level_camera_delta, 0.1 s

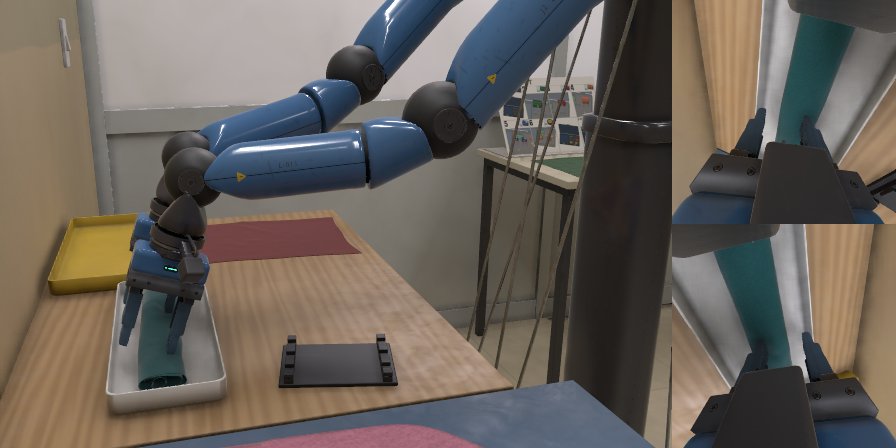R -285 391 957, -31 95 -8, -92 -32 -24, 50. L -249 391 821, -32 95 -8, 91 33 24, 50. Base. Camera 434, 0 28 96, 100 1 0

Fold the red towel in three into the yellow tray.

R500500500500500500500 L500500500 B500500500
